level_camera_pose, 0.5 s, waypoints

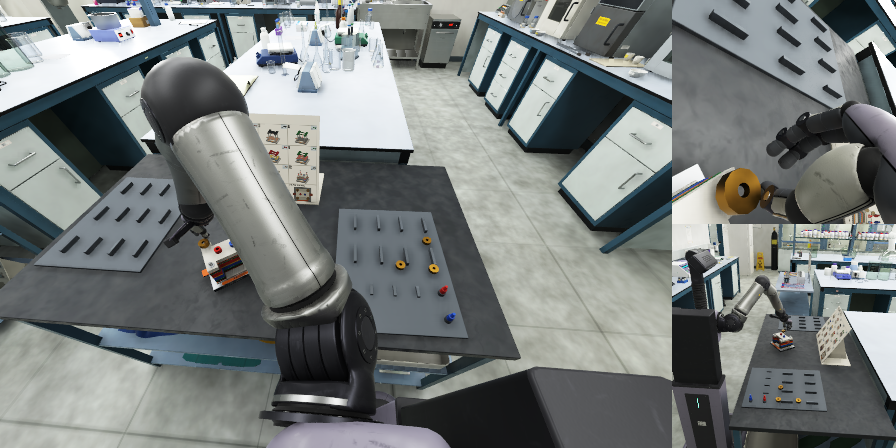R -369 505 399, -1 100 1, -78 -1 62, 19, tips 10 29 102, 20 60 105, 5 61 105, -8 34 55. Base. Head -86 49. Camera 605, 0 75 66, 100 0 0
R408626350499600501422499562019t500500500i500500500m500500500r500500500 B500500500 E500500

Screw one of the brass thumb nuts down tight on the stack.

R410627343499600500427499569036t502485503r500500499
